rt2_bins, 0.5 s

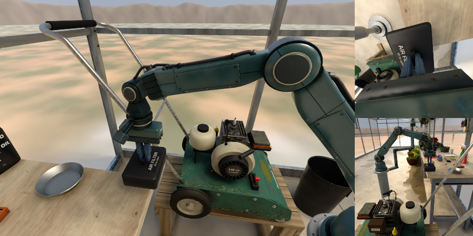R 472 297 1017, 0 0 -100, 70 71 0, 9. Camera 93 447 1390, 70 -50 -51, -59 -81 0

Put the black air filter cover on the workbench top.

0 132 211 124 128 128 128 255
